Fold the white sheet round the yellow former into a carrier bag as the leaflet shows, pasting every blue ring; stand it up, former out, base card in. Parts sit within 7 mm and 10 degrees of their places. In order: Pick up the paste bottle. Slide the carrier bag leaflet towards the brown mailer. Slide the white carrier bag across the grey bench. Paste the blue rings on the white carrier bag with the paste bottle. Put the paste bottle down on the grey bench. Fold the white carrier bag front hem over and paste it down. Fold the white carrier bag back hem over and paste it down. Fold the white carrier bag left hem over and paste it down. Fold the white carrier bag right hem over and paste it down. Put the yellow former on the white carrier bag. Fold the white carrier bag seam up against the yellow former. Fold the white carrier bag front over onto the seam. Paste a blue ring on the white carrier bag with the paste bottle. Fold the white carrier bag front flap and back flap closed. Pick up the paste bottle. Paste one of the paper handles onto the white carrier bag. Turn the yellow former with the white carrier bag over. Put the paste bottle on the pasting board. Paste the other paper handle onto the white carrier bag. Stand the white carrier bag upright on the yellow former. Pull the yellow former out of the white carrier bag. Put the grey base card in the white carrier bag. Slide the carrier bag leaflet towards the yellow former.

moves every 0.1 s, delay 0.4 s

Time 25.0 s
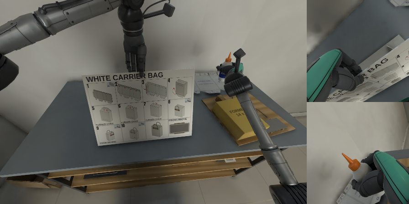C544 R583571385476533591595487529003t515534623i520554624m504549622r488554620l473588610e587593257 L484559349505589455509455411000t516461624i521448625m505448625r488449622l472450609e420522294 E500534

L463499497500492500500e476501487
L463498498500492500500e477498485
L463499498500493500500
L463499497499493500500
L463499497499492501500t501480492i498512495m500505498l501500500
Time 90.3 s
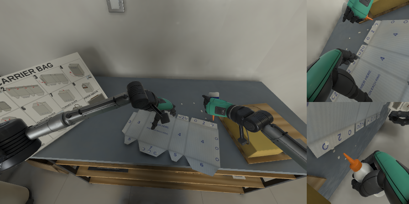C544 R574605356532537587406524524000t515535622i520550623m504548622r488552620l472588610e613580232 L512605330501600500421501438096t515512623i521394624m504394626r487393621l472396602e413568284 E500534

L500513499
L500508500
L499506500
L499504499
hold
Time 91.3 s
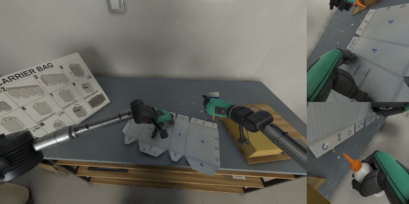C544 R574605356532537587406524524000t514535622i520550623m504548622r488552620l472588610e613580232 L512621329501600502422502437096t515512623i521394624m504393625r487393621l472396602e413574281 E500534

L474502508499495501500
L471502510499493501500
L475502510499491501500
L484502511499487501500m499503501e496498499
L492502512499484501500
L497502513499483501500m499503501
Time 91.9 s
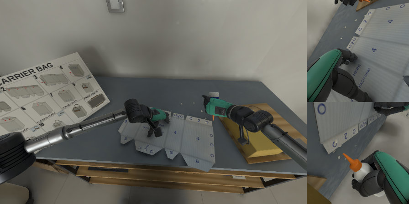C544 R574605356531537587406524524000t514535622i521550623m504548622r488552620l472588610e613580232 L503621332501600502427502432096t515512623i521394624m504392625r487393621l472396602e408573278 E500534

L498502513499482501500
L498502513499482501500
L498502512499483501500
L498502508499489501500
L498501503
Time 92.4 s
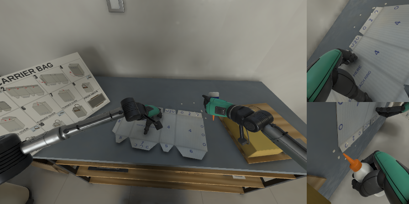C544 R574605356532537587406524524000t514535622i521550623m504548622r488552620l472588610e613580232 L500621338501600502446502416096t515512623i521394624m504394625r487393621l472396602e409574278 E500534

L499495501m498500501
L499486500
Ri500496499 L500470500m500499500
L500462500
L500472500m501499499
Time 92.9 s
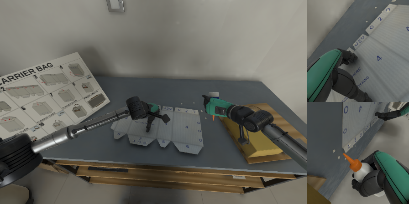C544 R574605356532537587406524524000t514535622i521550623m504548622r488552620l472588610e613580232 L499621341500600501459501409096t515512623i521394624m503395626r487393621l472396602e412576279 E500534

L500489499
L500498500e500496502
hold
hold
hold
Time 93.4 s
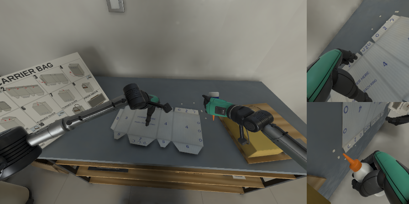C544 R574605356532537587406524524000t514535622i521551624m504548622r488552620l472588610e613580232 L499608341500600501460501409096t515512623i521394624m504394625r487393621l472396602e412572282 E500534

hold
L479502501500505500500
L458504503500510500500
L448504503500513500500
L448504503500513500500
L450505503500513499500
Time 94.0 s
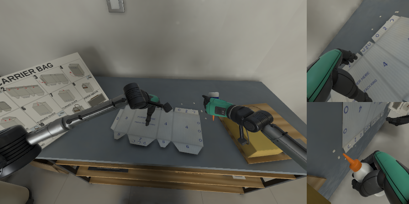C544 R574605356531537587406524524000t514535622i521551624m504548622r488552620l472588610e613580232 L499608341500600501459501409096t515512623i521394624m504394625r487393621l472396602e409571281 E500534

L453508503500512499500
L464518502500509500500e482491484
L476527501499506500500
L489523500
L497513500
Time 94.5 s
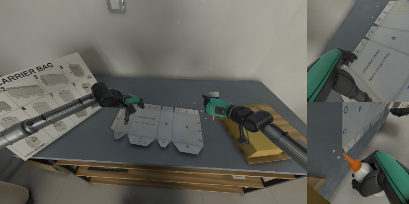C544 R574605356531537587406524524000t514535622i521551624m504548622r488552620l472588610e613580232 L473611343501600501439501421096t515512623i521394624m504394625r487393621l472396602e391564268 E500534

L500507500
L500506500
L500504500
hold
L500503499500500501500
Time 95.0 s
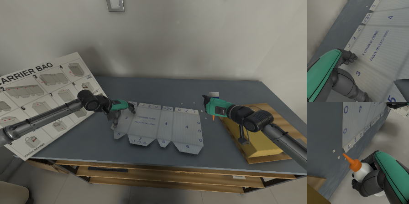C544 R574605356532537587406524524000t514535622i521551624m504548622r488552620l472588610e613580232 L464620344501600501433501426096t515512623i521394624m504394625r487393621l472396602e389564265 E500534

Lm500499501
hold
hold
hold
L500503499
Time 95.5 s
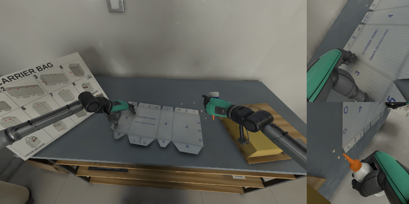C544 R574605356532537587406524524000t514535622i521551624m504548622r488552620l472588610e613580232 L464621344501600502433502426096t515512623i521394624m504394625r487393621l472396602e388565265 E500534

L503503495498497501500
L505503491498494501500
L507503488499493501500
L508503488499494500500m502501500
L507503488498494500500m502503500
Rt502510497i499494498 L507503488498493501500m502503501
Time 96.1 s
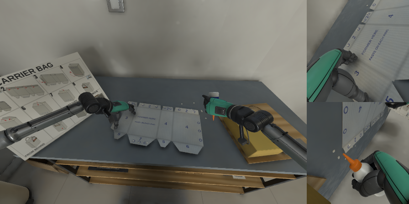C544 R574605356532537587406524524000t514535622i521551624m504548622r488552620l472588610e613580232 L465621342501600502437502423096t515512623i521394624m502392625r487393621l472396602e388565264 E500534

L507502488499493501500t501500500m502504501
L507502488499494500500m502505501
L504502492499496500500m501506501
Lt501500500
Lt502500500m500506501
